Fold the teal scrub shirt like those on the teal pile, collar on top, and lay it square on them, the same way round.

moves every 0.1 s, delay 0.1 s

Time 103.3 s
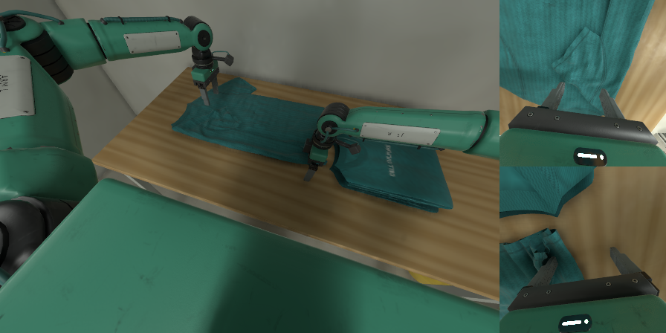C557 R555634336497600493467492406105e631551290 L462607404500600500466501406070e392540343 E518557

R497500491
R498500491
R498500491
R498500492
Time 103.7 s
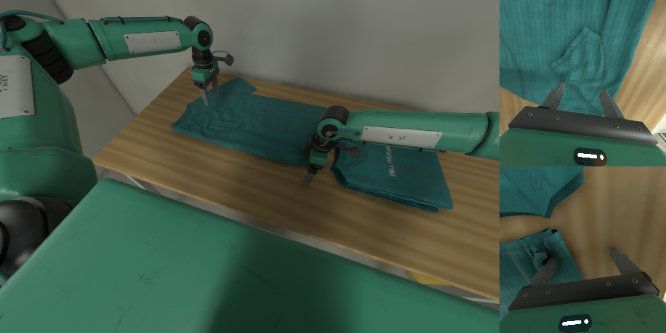C557 R554634333497600493467492406105e632551289 L462607404500600500466501406070e392540343 E518557

R497500491
R497500491
R498500491
R498500491
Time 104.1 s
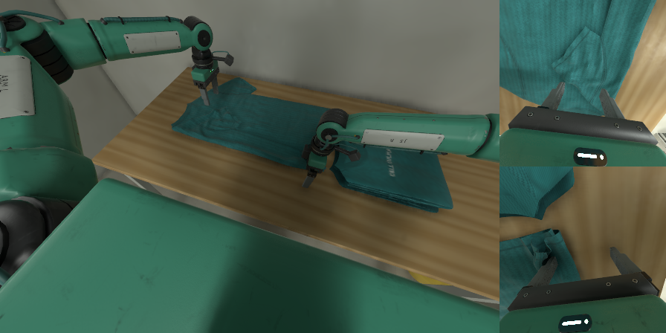C557 R553634330497600493467492406105e632551289 L462607404500600500466501406070e392540343 E518557

R498500491
hold
hold
hold
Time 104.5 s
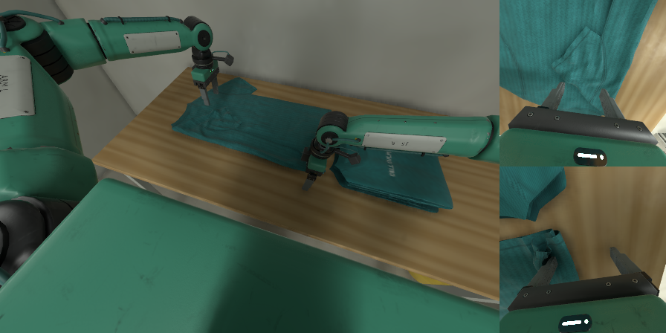C557 R552634328497600493467492406105e632551289 L462607404500600500466501406070e392540343 E518557

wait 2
R500494499500500500497
R500489499
R501486501501500500494
R502485502501500499480
